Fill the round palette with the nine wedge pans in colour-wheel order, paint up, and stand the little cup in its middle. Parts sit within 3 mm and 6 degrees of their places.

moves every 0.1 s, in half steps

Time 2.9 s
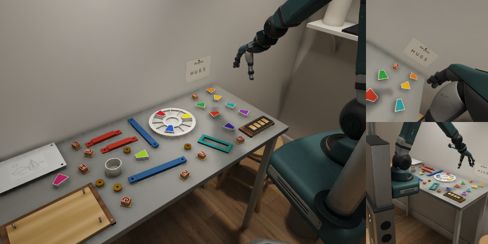C536 R562612492501600500464500593096t515488623i521606624m504606625e600505401

Rt504500500i500499500m500499500
Rt515506501i501500500m500486501
Rt514515502i501486503m500485501
Rt511527504i502485504m499487502
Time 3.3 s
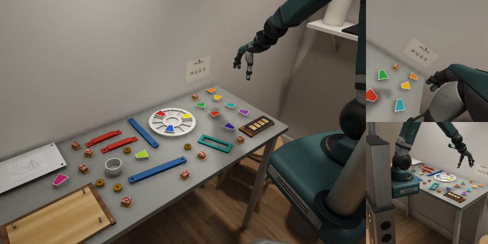C536 R562612492501600500464500593084t528497625i522598626m504594626e600505401

Rt507529502i503485503m499485499
Rt506530498i503484501m500485498
Rt506530495i502484501m501485498
Rt505529492i500485500m501486497
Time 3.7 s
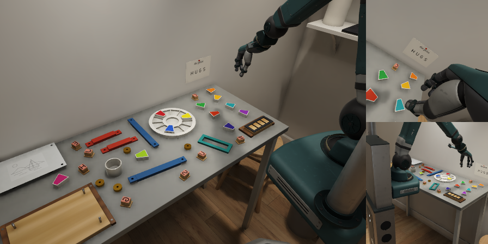C536 R562612492501600500464500593035t535529625i525581628m504578625e600505401

Rt504528489i498485499m501486496
Rt502526486i498485498m501487495
Rt500524484i498485497m500487495
Rt498522482i498486496m500488494
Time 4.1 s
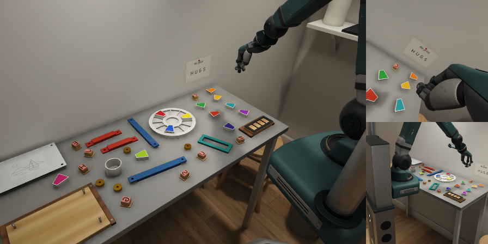C536 R562612492501600500464500593000t538562610i523562627m505562620e600505401

Rt497520480i498486495m500488493
Rt497514484i498486495m500489493
R501502497500494494500i498487494m500489492
R502506493498482486500t498506493i499489494m500490491
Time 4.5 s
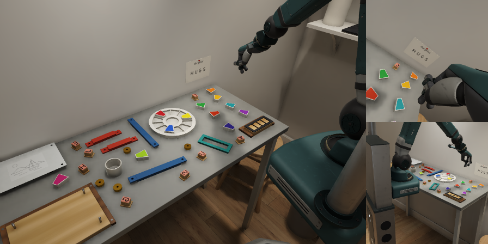C536 R563612491503600500461501592000t538581593i520545620m505545610e600505401

R502514487497466476500t500504494m500491491
R503526482496452466500t507502492i500495496m500491490
R504534480496440459500t509501493i499496496m501492490
R507538481493430458500t509501494m501493490
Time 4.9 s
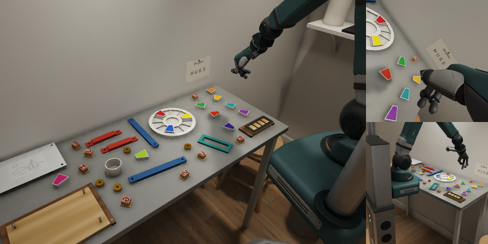C536 R565617488527596503433517572000t544583584i520538615m505534597e599507403

R507536481493426458500t507502494i499497497m500494490
R507536483491424459500t506503493i499497497m500494490
R506536486491422463500t505503494i500498497m500496491
R504540486489422466500t503502495i500498497m500498493
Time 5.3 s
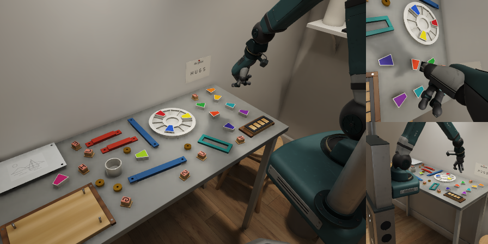C536 R567625485548586519413542527000t551586577i519535611m505528585e595509409

R503546489488420468500t502501496i500499497m500500495
R501550491487418471500i500498497m500501496
R500554492487418473500t500500498i500498497m500501496
R498556492487418477500t500501499i500498496m500501496
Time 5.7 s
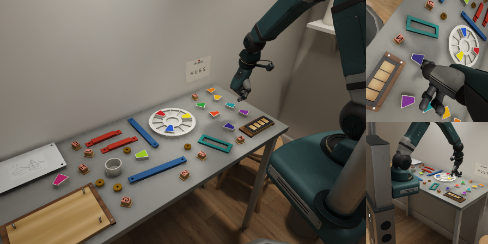C536 R567635484547578540424560473000t552587574i519533607m505529579e591514416

R496556493486422481500m500502496
R494554494485428484500i500499496m500502496
R494542495486440488500i500499496m500502496
R494530495489452491500i500499496m500502496
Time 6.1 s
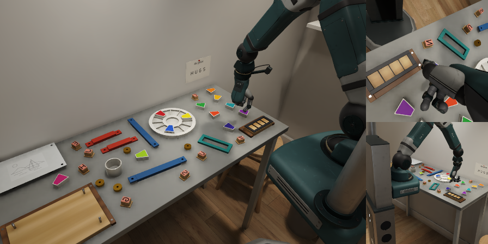C536 R565645483533579552453562437000t553588573i519531602m505531574e586520423

R495518497492468496500i500499496m500502496
R497510497495480497500i500499496m500502497
R499504498497490499500i500499496m500503497
Ri500499496m500503497
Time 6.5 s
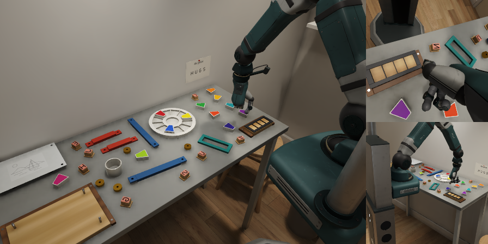C536 R565647483528580554463560429000t552588573i519530597m505534570e584522425

Ri500500496m500503497
R500500500500500500500i500500496m500503497
Rt504499501i500502498m500502499
Rt522489506i500500496m500503497
Rt524487506i500500495m500503497
Rt524485505i500499495
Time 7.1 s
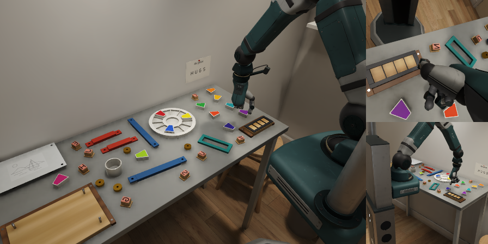C536 R565647483528580554463560429000t569581578i519530590m505539565e584522425

Rt519486502i500500495
Rt514489502i500500496
Ri500501496
Ri500501496
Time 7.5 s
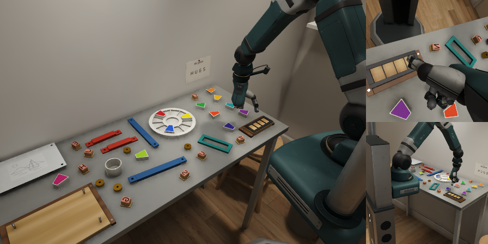C536 R565647483528580553463560429000t588567581i519530584m505540564e584522425

Ri500501496
Ri500501496
Ri500501496
Ri500501496
Ri500501496
Ri500502496
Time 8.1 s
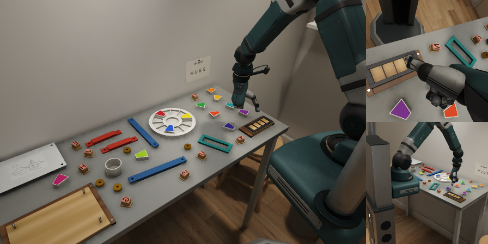C536 R565647483528580553463560429000t589566581i519532576m505540564e584522425

Ri500502497 B500500503
Ri500502497 B500500511
Ri501502497 B500500522
Ri501502497 B500500534
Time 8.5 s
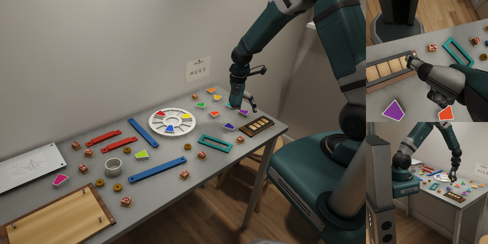C536 R560647481525580555466560428000t589566581i520535571m505540564e583522424

Ri501502497 B500500544
R497500499i500502497 B500500553
Ri500502497 B500500561
Ri500502497 B500500569
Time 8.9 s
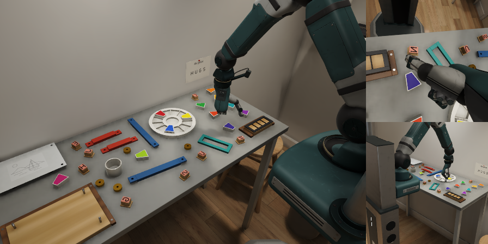C536 R541647470516580558478560423000t589566581i520538568m505540564e574522418

Ri500503497 B500500575
B500500580
Ri500503498 B500500582
B500500584
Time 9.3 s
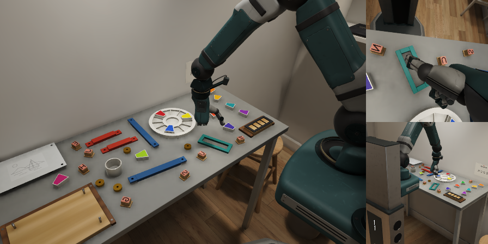C536 R518647451503580560496560420000t589566581i520541564m505540564e562522408

R500500500 B500500584
B500500582
B500500578
B500500574
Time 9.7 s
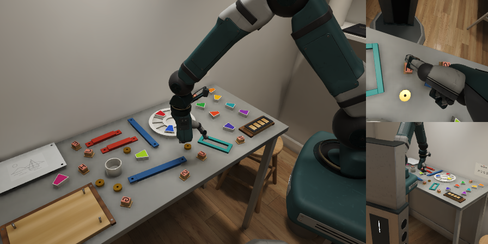C536 R500647426489580559515560422000t589566581i520542564m505540564e552522394

B500500568
B500500560
B500500551
R501500502 B500500542
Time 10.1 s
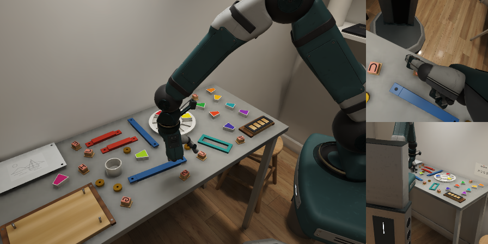C536 R491647405479580556528560425000t589566581i520542564m505540564e548522382

B500500531
R501500502 B500500520
R501500502 B501500509
R501500504 B507500500
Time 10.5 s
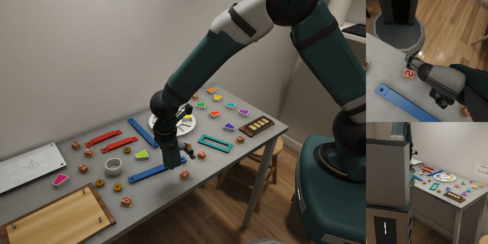C536 R489647399476580555531560427000t589566581i520542564m505540564e546522378

B520500494
B536500489
B550499486
B557499483
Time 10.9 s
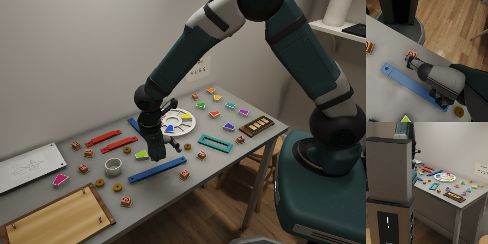C536 R478647407478580556530560426000t589566581i520542564m505540564e535522384

B559499484
B556499486
B548499487
B535500491
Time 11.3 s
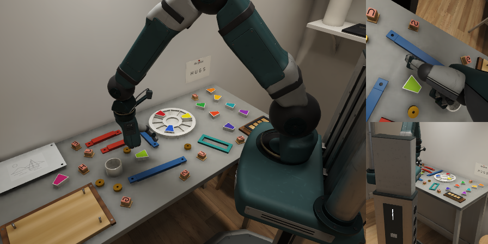C536 R456647422481580557526560424000t589566581i520542564m505540564e514522395

B518500496
hold
hold
hold
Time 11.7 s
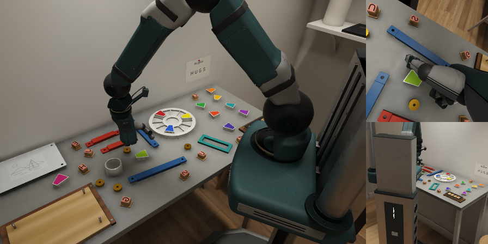C536 R455647423481580557526560424000t589566581i520542564m505540564e510522397

hold
hold
hold
R496522508
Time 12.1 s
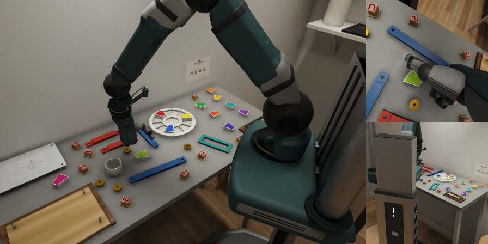C536 R455647423481580557526560424000t589566581i520542564m505540564e510522397

R490548516
R487570519500498500500
R490574516
R495560510
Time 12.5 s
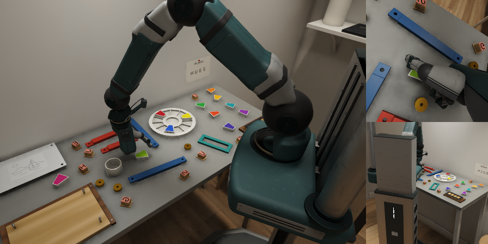C536 R452660427480580557526560425000t589566581i520542564m505540564e503530401

R499542503
R500526500
R500518500
hold
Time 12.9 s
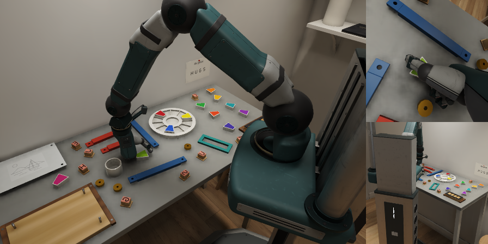C536 R452667427480580557526560425000t589566581i520542564m505540564e499535402

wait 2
R500500500
hold
R500504500
R500508500
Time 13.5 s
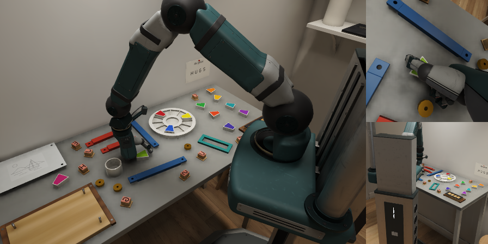C536 R452667427480580557526560425000t589566581i520542564m505540564e499535402

R500510500
R500500500t500501500
Rm500500502
Rm500501502
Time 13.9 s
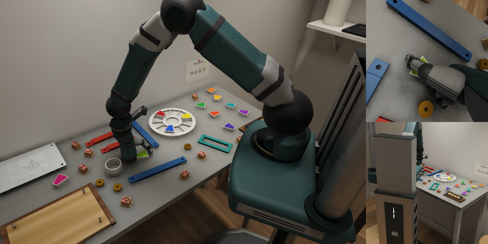C536 R452667427480580557526560425000t589566581i520542564m505540564e499535402

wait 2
Rt500499500
Rt496503501
Rt491508501m501500500
Rt491508501
Rt491507500
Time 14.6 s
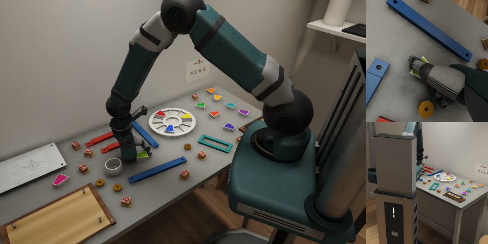C536 R452667427480580557526560425000t583572582i520542564m506540564e499535402

Rt491508499i501500499
Rt491507499m499500500
Rt491507499i501501499
Rt490507499
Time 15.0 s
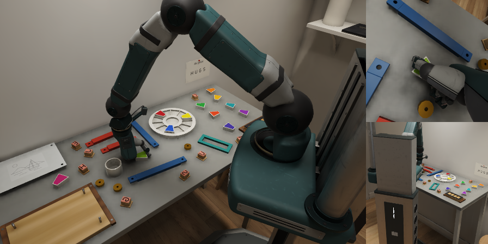C536 R452667427480580557527560425000t580576580i521542563m505540564e499535402

hold
Rt490507499
hold
hold
